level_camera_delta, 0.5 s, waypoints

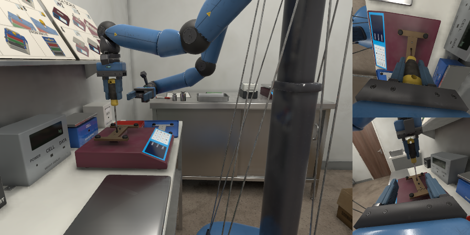R -179 152 976, -24 6 -97, -97 0 24, 70. L -235 122 810, 0 100 0, -99 0 13, 32. Base. Camera 363, 0 25 97, 100 1 0

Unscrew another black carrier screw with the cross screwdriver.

R500500500 L501502501501368500468 B500500500
